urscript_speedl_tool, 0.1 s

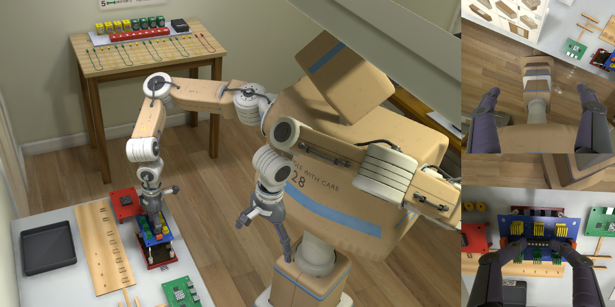R -188 1146 1053, 0 100 0, 41 0 -91, 34, tips 0 -26 146, 0 25 146. L 121 862 752, 0 100 0, -75 0 67, 126, tips 0 75 146, 0 -74 147. Base. Camera 2095, 3 62 78, 100 -5 0

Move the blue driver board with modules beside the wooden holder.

speedl(in_tool([-0.089, 0.145, -0.015, 0.00, 0.00, 0.00]), a=5) # right
rq_move(216) # right
set_thumb([0.000, 0.000, 0.000]) # right
set_index([0.000, 0.000, 0.000]) # right
speedl(in_tool([0.000, 0.000, 0.000, 0.00, 0.00, 0.00]), a=5) # left
rq_move(0) # left
set_thumb([0.000, 0.000, 0.000]) # left
set_index([0.000, 0.000, 0.000]) # left
set_base([0.000, 0.000, 0.00])
